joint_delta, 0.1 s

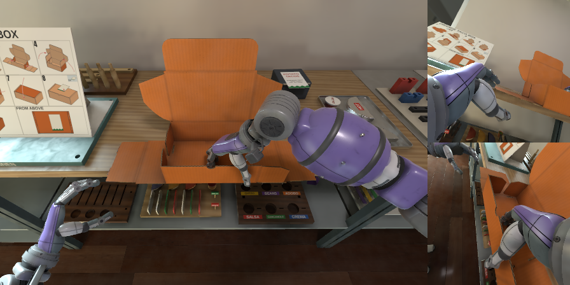R joints 77 35 -60 110 61 -77 10, 449 -38 869, -17 -9 -98, 57 80 -18, 96, tips 16 -8 123, 21 106 124, 4 107 125, -13 107 121. L joints 2 9 30 97 131 -53 -60, 390 288 838, 63 -74 -24, -70 -41 -59, 73, tips 15 -2 125, 21 -91 126, 4 -91 126, -13 -91 121. Torso joints 421. Base. Head 0 48. Camera 168 1 1301, 67 0 -74, 0 -100 0

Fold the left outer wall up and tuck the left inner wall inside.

R501494492483506487496489t500500500m500492502r500500500 L501448495452531522524499t500500500i500500500m500500500r500500500 B500500500
